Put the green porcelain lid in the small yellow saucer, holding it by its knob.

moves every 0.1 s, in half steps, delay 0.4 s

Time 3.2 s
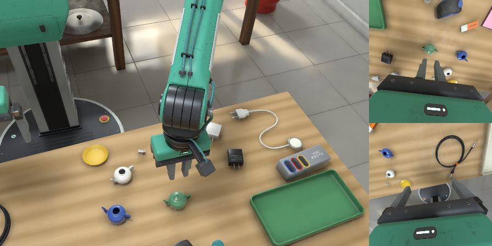C549 R416648354500600501405500470110e325603363 L509668353500600500405500470020e518586443

R498542500e502546498 L498540500e497548492
R498534500e504542500 L498532502e497544494
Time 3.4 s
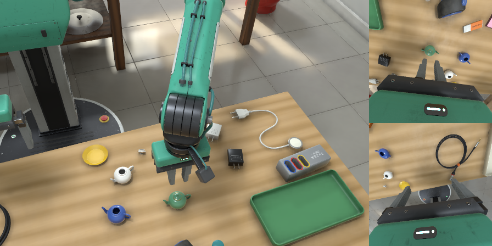C549 R416652354500600501405500470110e325607363 L509672353500600500405500469020e518590443

R498518502e504530500 L498518502e496534496
hold
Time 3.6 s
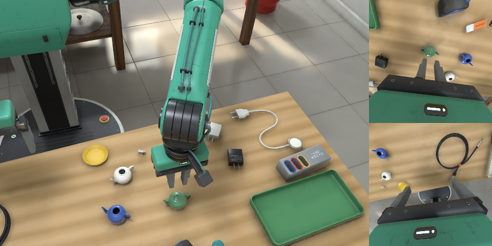C549 R416657354500600501405500470110e325612363 L509677354500600500405500470020e518594443

L498496502
hold
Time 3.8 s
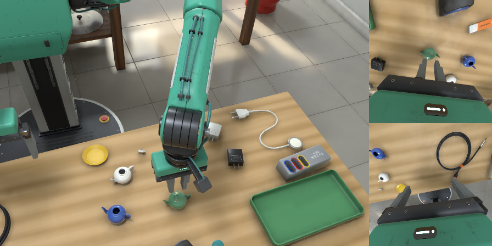C549 R416662354500600501405500470110e325617363 L509682353500600500405500470020e518599443

hold
hold
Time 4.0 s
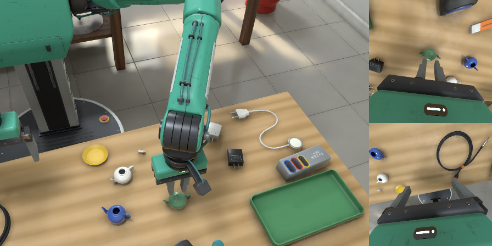C549 R416663354500600501405500470110e325620363 L509684353500600500405500470020e518603443

L502514500
L504528500
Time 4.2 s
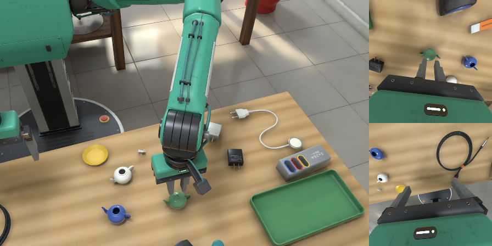C549 R416663354500600501405500470110e325620363 L509683353500600500405500470020e518603443

L502528502
L500522502
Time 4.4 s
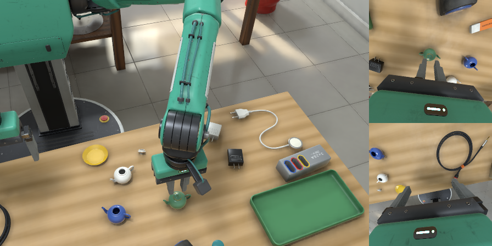C549 R416663354500600501405500470110e325620363 L509683353500600500405500469020e518603443

L500512502
L498504502
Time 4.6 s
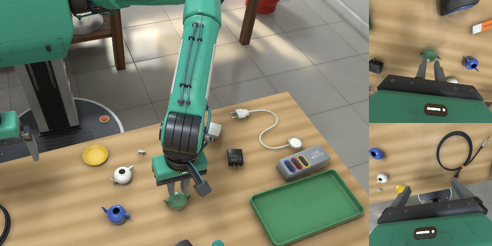C549 R416663354500600501405500470110e325620363 L509685353500600500405500470020e518604443

L498500502
hold
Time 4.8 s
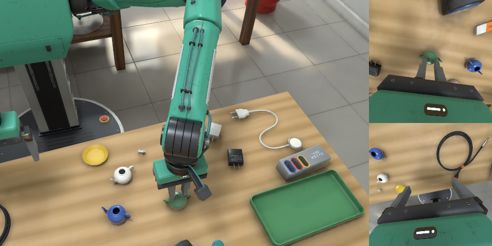C549 R416663354500600501405500470110e325620363 L509689353500600500405500469020e518605442

L498498502500500498497
L498498502
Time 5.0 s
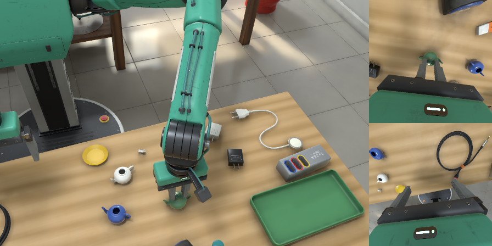C549 R416663354500600501405500470110e325620363 L510690353500600500405500469020e518606442

L498498502500500500497
hold
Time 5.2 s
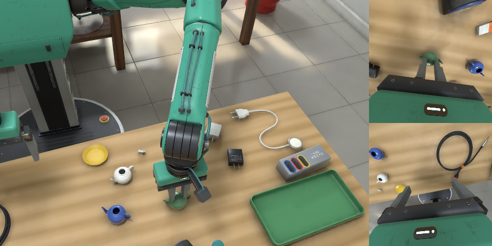C549 R416663354500600501405500470110e325620363 L510690353500600500405500469020e518606442

L500498502500500500497
hold
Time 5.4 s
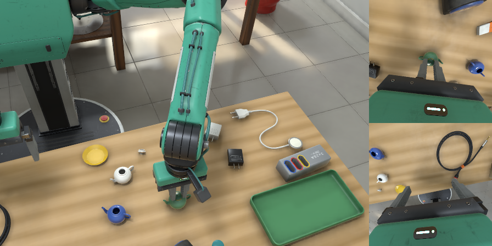C549 R416663354500600501405500470110e325620363 L510690353500600500405500470017e518606442

L498498502500500500497
hold
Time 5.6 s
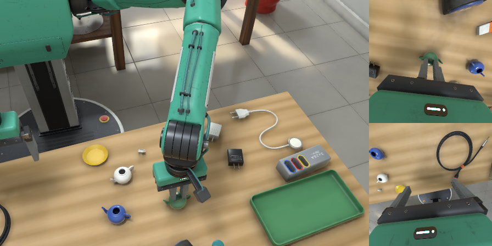C549 R416663354500600501405500470110e325620363 L510690353500600500405500470014e518606442

L498498500500500500497
hold
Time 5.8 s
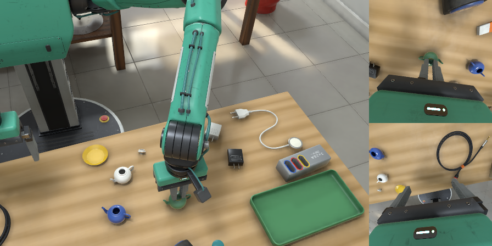C549 R416663354500600501405500470110e325620363 L510690353500600500405500470011e518606442

hold
hold
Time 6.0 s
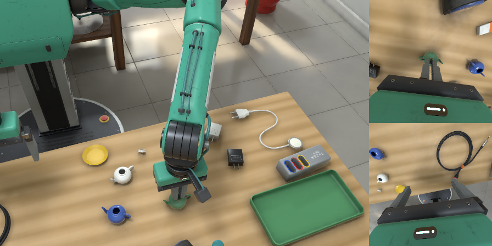C549 R416663354500600501405500470110e325620363 L510690353500600500405500470007e518606442

L498486502
L496474504500500500506
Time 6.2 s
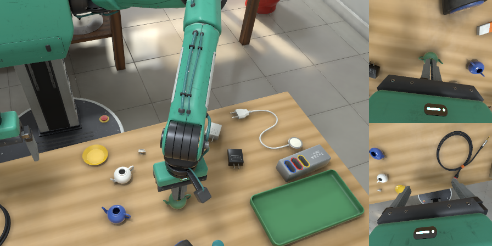C549 R416663354500600501405500470110e325620363 L510690353500600500405500470004e518606442

L483464511
L464462521
L443468533
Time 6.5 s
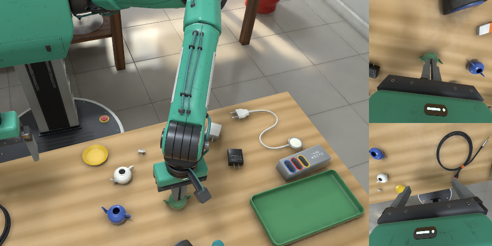C549 R416663354500600501405500470110e325620363 L510690353500600500405500470004e518606442

L424476543
L415482549
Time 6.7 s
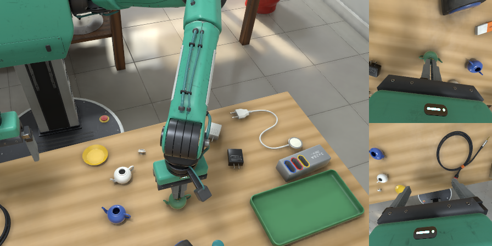C549 R416663354500600501405500470110e325620363 L509688353500600500405500470005e518605442

L411488550
L407496552e503498506
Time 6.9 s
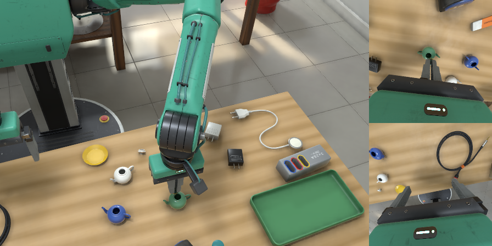C549 R416663354500600501405500470110e325620363 L506684355500600500405500470005e518602444

L407500552e506504503
L411504550e492492495
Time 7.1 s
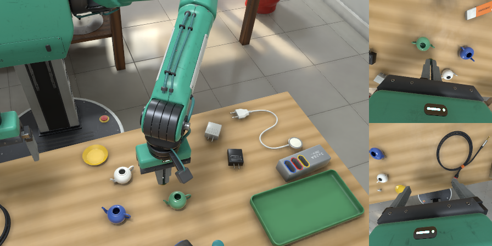C549 R416663354500600501405500470110e325620363 L498682360500600500405500469005e517598447

L411508550e485488489
L411516550e491506483
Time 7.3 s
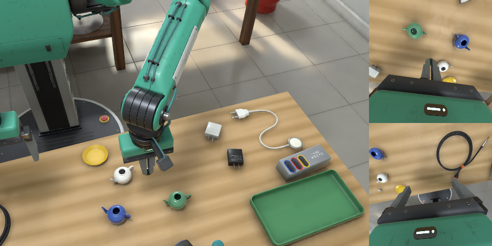C549 R416663354500600501405500470110e325620363 L488680365500600500405500470005e516594449

L415524549e500526476
L430530540e507540472
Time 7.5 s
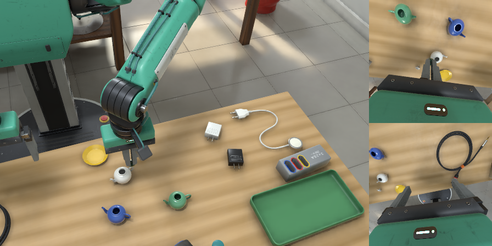C549 R416663354500600501405500470110e325620363 L478681371500600500405500469005e517594450

L449532530e507544472
L470530517e506536478
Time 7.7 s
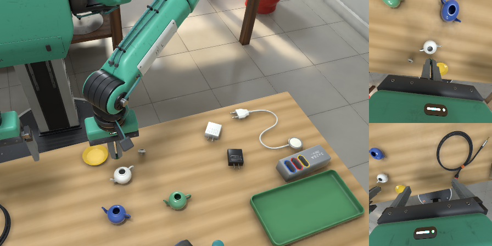C549 R416663354500600501405500470110e325620363 L468682377501600500405500470005e516592449

L487524509e505526486
L496512504e503516492
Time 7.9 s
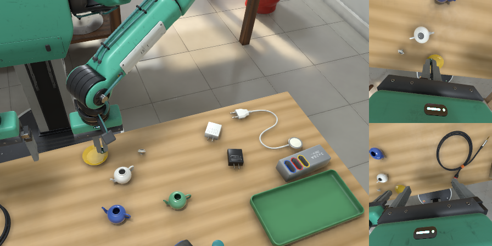C549 R416663354500600501405500470110e325620363 L459685382501600500405501469005e515595447

hold
hold
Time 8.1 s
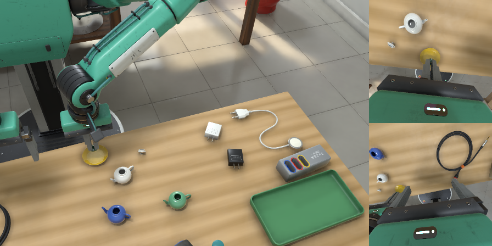C549 R416663354500600501405500470110e325620363 L453688385500600500405500469005e516599444

L506510503
L512522501
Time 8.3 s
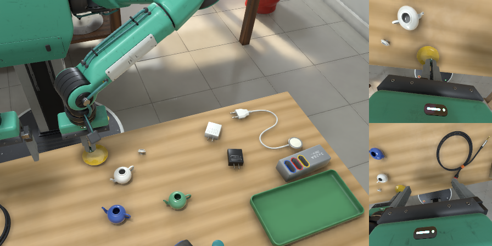C549 R416663354500600501405500470110e325620363 L452691386500600500405500470005e517602443

L510522501
L506514503
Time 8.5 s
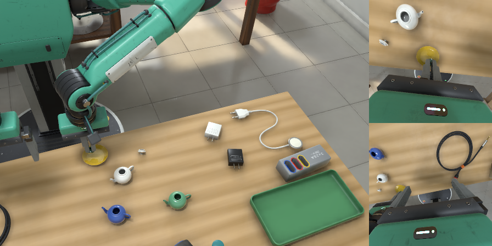C549 R416663354500600501405500470110e325620363 L452692386500600500405500469005e517602443

L502508502
L500504502
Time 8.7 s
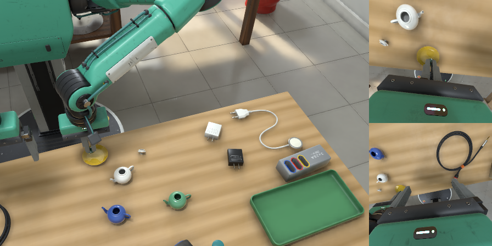C549 R416663354500600501405500470110e325620363 L452693386500600500405500469005e517603443

hold
hold
